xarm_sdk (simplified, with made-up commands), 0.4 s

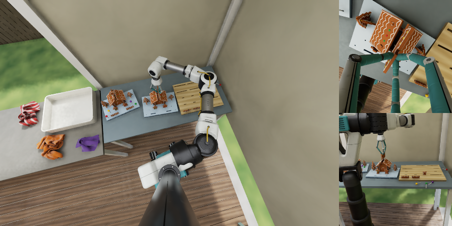R 599 -169 214, 0 0 -100, -25 -97 0, 1, tips 0 -10 198, 3 4 199, -5 4 197. Base. Camera 28 -30 1186, 33 -14 -93, -40 -92 0
arm.set_servo_cartesian([598.9, -169.5, 213.7, -180.0, -0.1, -14.3])
arm.set_gripper_position(7)
arm.move_thumb(0.0, -10.5, 198.3)
arm.move_index(2.7, 3.7, 198.6)
arm.move_middle(-5.1, 3.6, 197.5)
base.move(0.0, 0.0, 0.0)

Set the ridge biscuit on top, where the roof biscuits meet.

arm.set_servo_cartesian([601.2, -162.5, 196.8, -179.8, -0.2, -13.2])
arm.set_gripper_position(99)
arm.move_thumb(0.0, 7.9, 191.3)
arm.move_index(-19.4, -13.1, 185.6)
arm.move_middle(15.9, -9.0, 186.9)
base.move(0.1, -0.2, 0.0)
